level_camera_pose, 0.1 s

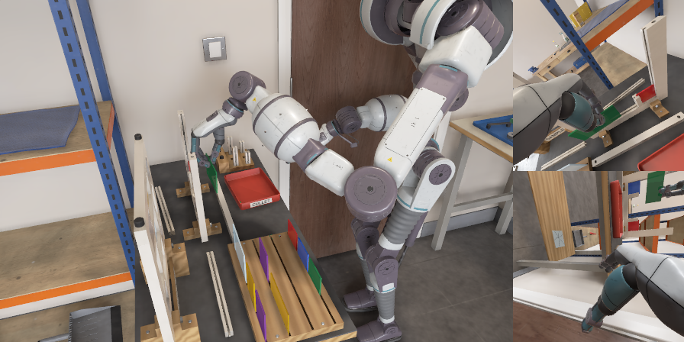R 160 793 1412, -45 69 58, -78 1 -62, 119, tips 21 -14 152, 30 130 154, 6 130 154. L -165 575 1008, -4 100 -2, 97 5 24, 0, tips 23 -51 153, 30 -70 151, 4 -68 154. Base. Camera 774, -2 53 85, 100 4 0
R540698603455569558422501438119t500500500i500500500m500500500 L459644502496600498597505524000t500500500i500500500m500500500 B500500500

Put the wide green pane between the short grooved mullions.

R540698603455569557422501438119 L449643510497600499597503522000t503478491i500514495m502509495
